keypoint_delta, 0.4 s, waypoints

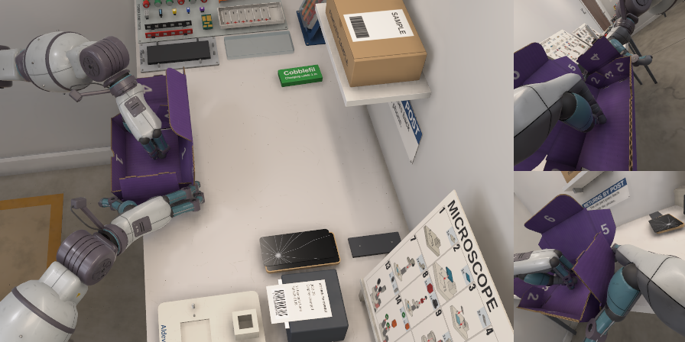R -234 1110 756, -10 53 84, 99 -4 15, 119, tips 21 -45 130, 30 160 130, 6 160 131. L -230 1111 864, 26 96 -8, -57 22 79, 0, tips 13 -60 148, 28 -47 148, 8 -56 78. Base. Camera 1132, 0 81 59, 100 0 0

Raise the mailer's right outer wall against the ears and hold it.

R501502502499499499500500499t500501501i500499500m500498502 L501511501500500500500500500t505508503i501486506m500501504 B500500500
